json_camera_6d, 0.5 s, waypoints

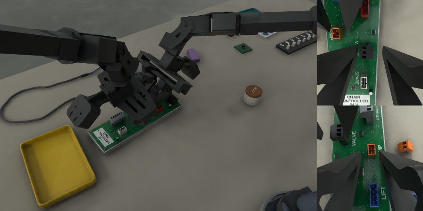R -37 -3 664, -50 82 27, -63 -56 54, 21. L -42 27 618, 19 56 81, 60 58 -54, 29. Camera 506, 1 -69 -72
{"right": {"position": [-0.037, -0.003, 0.664], "rotation": [-0.594, -0.095, -0.799, -0.630, -0.562, 0.536], "gripper": 0.021}, "left": {"position": [-0.042, 0.027, 0.618], "rotation": [0.774, -0.589, 0.230, 0.604, 0.582, -0.544], "gripper": 0.029}}

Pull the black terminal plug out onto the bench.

{"right": {"position": [-0.037, -0.003, 0.665], "rotation": [-0.596, -0.093, -0.798, -0.629, -0.564, 0.535], "gripper": 0.000}, "left": {"position": [-0.043, 0.025, 0.619], "rotation": [0.776, -0.590, 0.224, 0.602, 0.586, -0.543], "gripper": 0.005}}
